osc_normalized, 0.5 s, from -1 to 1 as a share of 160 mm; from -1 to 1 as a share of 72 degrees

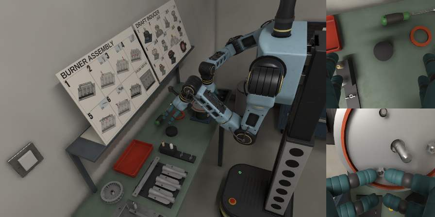R 365 -77 85, 1 -8 -100, 100 4 0, 7, tips 19 -11 109, 19 12 109, -19 10 108, -19 -10 109. L 447 186 185, 48 -12 -87, -25 -97 0, 112, tips 19 66 131, 19 -66 131, -19 -66 131, -19 66 132. Base. Camera 49 920 876, 42 -66 -62, -89 -44 -13

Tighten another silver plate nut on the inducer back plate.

[0.024, 0.010, 0.001, 0.000, -0.001, 0.181, 0.88, 0.000, 0.000, 0.000, 0.000, 0.000, 0.000, 0.000, 0.000, 0.000, 0.000, 0.000, 0.000, 0.000, 0.000, 0.000, 0.000, 0.000, 0.000, -1.00, 0.000, 0.000, 0.000, 0.000, 0.000, 0.000, 0.000, 0.000, 0.000, 0.000, 0.000, 0.000, 0.000, 0.000, 0.000]
